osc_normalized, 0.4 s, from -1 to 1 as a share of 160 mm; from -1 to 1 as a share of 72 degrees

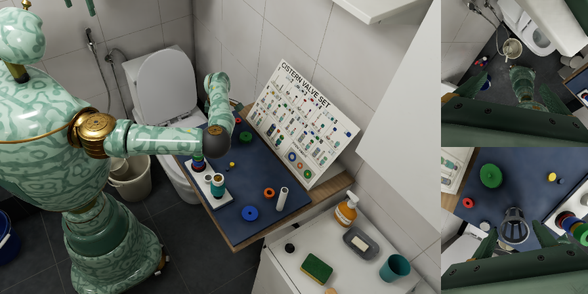R 443 -380 113, 0 0 -100, -94 -34 0, 72. L 478 246 392, 0 0 -100, 0 -100 0, 110. Base. Camera -319 -826 1115, 53 30 -79, 50 -87 1

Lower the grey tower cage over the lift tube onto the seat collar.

[0.002, 0.002, -0.004, 0.000, 0.000, 0.000, 0.05, 0.000, 0.000, 0.000, 0.000, 0.000, 0.000, -1.00, 0.000, 0.000, 0.000]
